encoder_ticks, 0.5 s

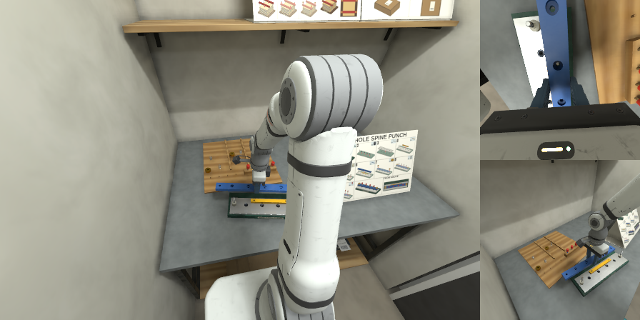R joints 3 15 126 1 39 99, 459 -16 111, -1 1 -100, 98 -20 -1, 34. Torso joints 434. Base. Camera 6 136 692, 73 -13 -67, -17 -98 0
2077,2221,3486,2056,2490,3170,34,434,0,0,2048

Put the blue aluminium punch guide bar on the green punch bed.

2149,2178,3553,2055,2461,3099,22,434,0,0,2048
